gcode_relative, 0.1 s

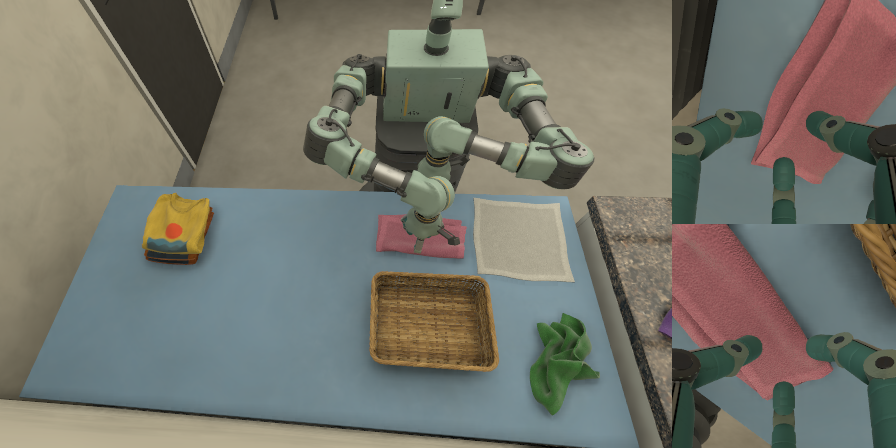R 493 -21 925, -8 1 -100, 37 -93 -4, 38, tips 0 -27 146, 24 14 147, -24 14 147. L 346 8 925, 7 0 -100, 61 79 4, 38, tips 0 27 147, 23 -13 147, -24 -14 147. Base. Camera 974 -146 1835, -49 -11 -87, -10 99 -7

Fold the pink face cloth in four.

T1 G91 G1 X-2.2 Y3.8 Z-0.1 A0.0 B0.2 C2.0 S38.4
T2 G91 G1 X-0.7 Y-3.7 Z0.1 A0.0 B-0.1 C1.8 S38.3
